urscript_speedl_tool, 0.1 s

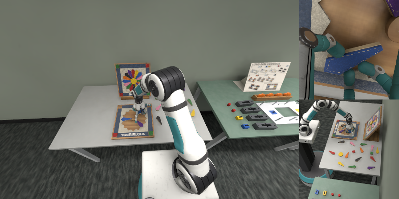R -83 761 515, 1 100 1, -82 0 58, 29, tips 0 -24 133, 103 -34 137, 13 17 132, -13 18 133, -107 -35 134. Base. Camera 797, 0 75 66, 100 0 0

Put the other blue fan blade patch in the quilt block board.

speedl(in_tool([0.022, 0.005, 0.033, 0.00, 0.00, 0.00]), a=5)
rq_move(213)
set_thumb([0.000, 0.000, 0.000])
set_index([0.000, 0.000, 0.000])
set_middle([0.000, 0.000, 0.000])
set_ring([0.000, 0.000, 0.000])
set_little([0.000, 0.000, 0.000])
set_base([0.000, 0.000, 0.00])
